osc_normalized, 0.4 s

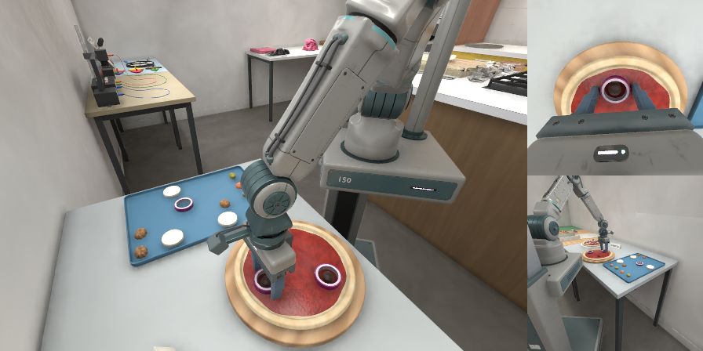R 481 -222 839, 0 -1 -100, -74 -68 0, 62. Base. Camera 771 -159 1285, -81 -19 -56, -22 98 -1

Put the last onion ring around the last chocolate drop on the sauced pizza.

[-0.012, -0.014, 0.107, 0.000, 0.000, 0.000, -0.12, 0.000, 0.000, 0.000]
